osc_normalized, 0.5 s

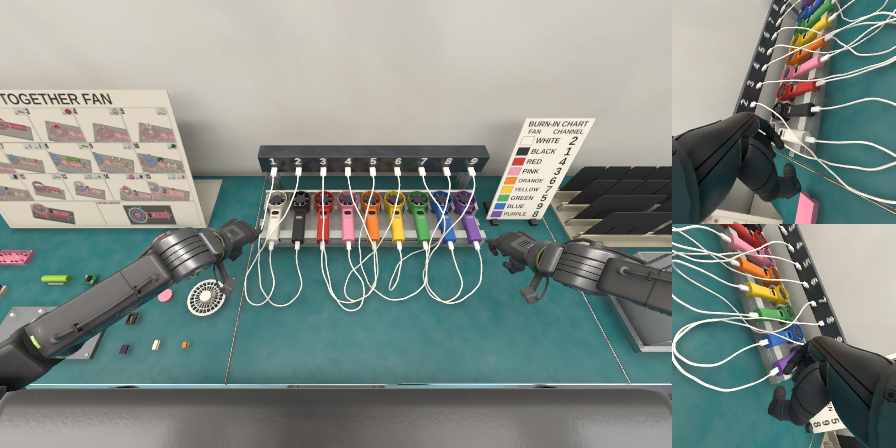R 403 -379 134, 12 -23 -97, 90 43 0, 10, tips 14 24 90, 14 55 92, 5 37 63, -8 34 55, -18 33 50. L 427 210 147, 21 22 -95, -80 59 -3, 13, tips 14 -22 91, 15 -57 92, 5 -36 62, -8 -34 55, -18 -33 50. Base. Head 0 56. Camera 123 -1 696, 56 0 -83, 0 -100 0

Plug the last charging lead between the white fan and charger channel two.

[-0.033, -0.423, 0.036, -0.001, 0.006, -0.201, 0.75, 0.000, 0.000, 0.000, 0.000, 0.000, 0.000, 0.000, 0.000, 0.000, 0.000, 0.000, 0.000, 0.000, 0.000, 0.000, -0.135, 0.121, -0.009, -0.028, 0.045, 0.164, 0.68, 0.000, 0.000, 0.000, 0.000, 0.000, 0.000, 0.000, 0.000, 0.000, 0.000, 0.000, 0.000, 0.000, 0.000, 0.000, 0.000, 0.000, 0.000, 0.000, 0.000]
